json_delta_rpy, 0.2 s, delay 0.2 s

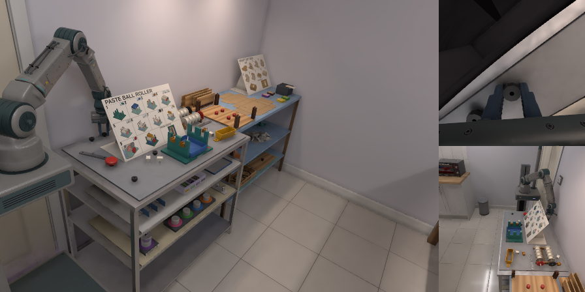R 555 245 27, 0 0 -100, 84 -54 0, 24. Base. Camera -294 -1007 804, 74 47 -48, 58 -81 12

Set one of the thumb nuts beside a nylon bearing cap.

{"arm": {"position": {"x": 0.1, "y": 0.2, "z": 14.3}, "grip": 0.01}}
